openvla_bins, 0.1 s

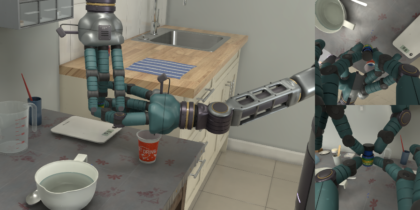R -165 11 1233, -100 -8 3, 5 -35 94, 26, tips 0 -28 231, 37 124 232, 0 26 235, -37 124 232. L -172 -39 1220, -5 96 27, -29 -27 92, 24, tips 0 27 231, 37 -125 232, 0 -25 235, -37 -125 232. Camera 641, 7 -94 -34

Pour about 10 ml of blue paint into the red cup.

128 128 128 128 128 128 13 128 128 128 128 128 128 128 128 128 128 128 128 128 130 129 128 128 128 11 128 128 128 128 128 128 128 128 128 128 128 128
